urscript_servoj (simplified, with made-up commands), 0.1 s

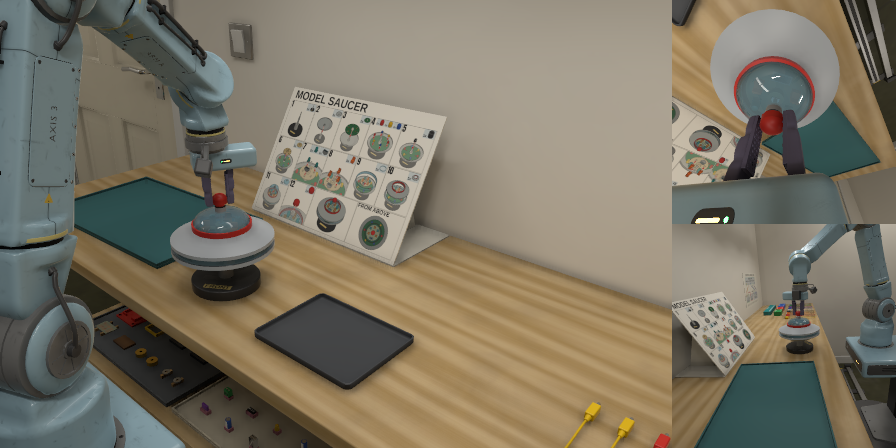R joints -23 12 -2 116 -16 61 -58, 433 143 171, 1 0 -100, -89 46 0, 24. Torso joints 430. Base. Camera -133 -666 552, 67 62 -41, 68 -74 0
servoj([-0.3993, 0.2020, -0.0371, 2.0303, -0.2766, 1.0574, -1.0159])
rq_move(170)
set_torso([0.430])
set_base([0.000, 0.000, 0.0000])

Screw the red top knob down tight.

servoj([-0.4551, 0.2171, -0.0973, 2.0199, -0.2561, 1.0558, -0.5879])
rq_move(255)
set_base([0.000, 0.000, -0.0001])
